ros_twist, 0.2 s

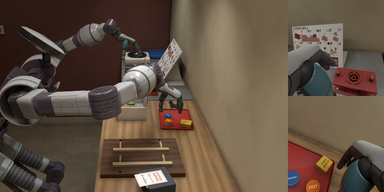R 830 -74 118, -1 8 -100, 98 -19 -2, 54, tips 21 7 153, 21 108 155, 9 54 92. L 647 532 247, 18 -29 -94, -86 -51 -1, 119, tips 22 14 152, 30 -130 154, 6 -130 154. Base. Camera 521 -1605 866, 9 91 -40, 100 -9 3

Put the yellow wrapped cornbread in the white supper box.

right_twist: {linear: {x: 0.216, y: 0.041, z: -0.040}, angular: {x: -0.15, y: 0.03, z: 0.00}}
right_gripper: {position: 0.054}
right_thumb: {thumb_x: 0.000, thumb_y: 0.000, thumb_z: 0.000}
right_index: {index_x: 0.000, index_y: 0.000, index_z: 0.000}
right_middle: {middle_x: 0.000, middle_y: 0.000, middle_z: 0.000}
left_twist: {linear: {x: 0.000, y: 0.000, z: 0.000}, angular: {x: 0.00, y: 0.00, z: 0.00}}
left_gripper: {position: 0.119}
left_thumb: {thumb_x: 0.000, thumb_y: 0.000, thumb_z: 0.000}
left_index: {index_x: 0.000, index_y: 0.000, index_z: 0.000}
left_middle: {middle_x: 0.000, middle_y: 0.000, middle_z: 0.000}
cmd_vel: {linear: {x: 0.000, y: 0.000}, angular: {z: 0.00}}
